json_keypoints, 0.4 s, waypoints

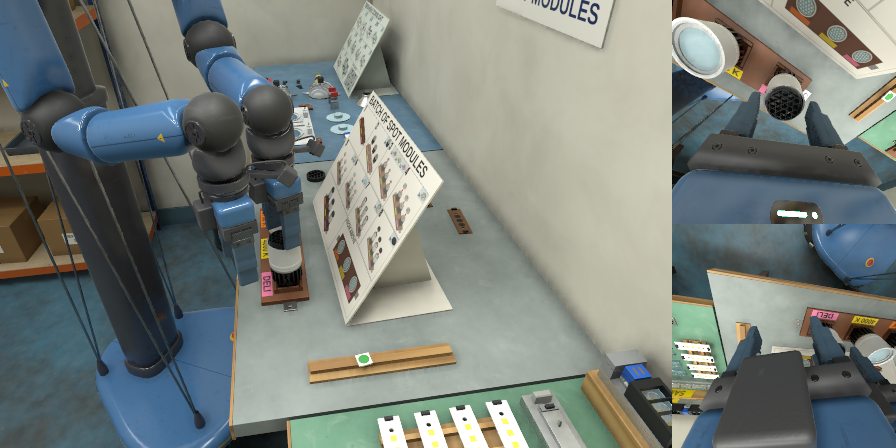R 440 -250 157, 0 0 -100, -74 67 0, 71. L 444 -117 126, 0 0 -100, 79 -61 0, 64. Base. Camera 798 -732 605, -31 77 -56, 94 35 -4
{"right": {"points": [440.2, -250.2, 277.2, 473.3, -280.4, 157.1, 406.1, -219.7, 157.4]}, "left": {"points": [444.2, -117.3, 246.0, 477.4, -143.0, 126.0, 411.0, -91.5, 126.0]}, "base": [0.0, 0.0, 0.000]}

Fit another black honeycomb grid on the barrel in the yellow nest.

{"right": {"points": [440.4, -250.2, 277.2, 473.5, -280.1, 157.0, 406.0, -219.8, 157.4]}, "left": {"points": [430.6, -71.1, 272.1, 466.2, -94.5, 152.4, 395.1, -49.9, 151.9]}, "base": [-0.4, 0.2, 0.000]}
